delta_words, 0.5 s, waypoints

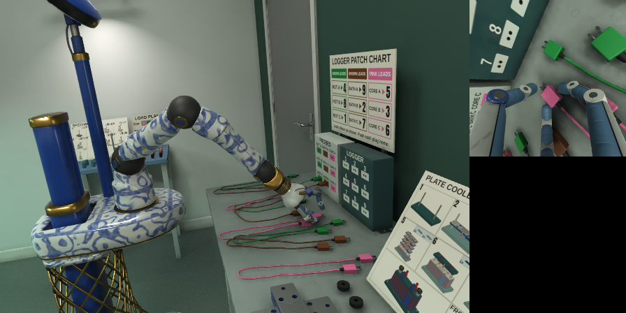R 230 526 1085, 68 72 11, -72 69 -11, 39, tips 0 -28 147, 24 12 146, -24 12 146. Base. Camera 547, -3 26 97, 99 10 0

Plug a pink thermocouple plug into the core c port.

R left 1 down 3 away 1 tipaway 0 close 26t500515500i487495500m511496500 B500500500
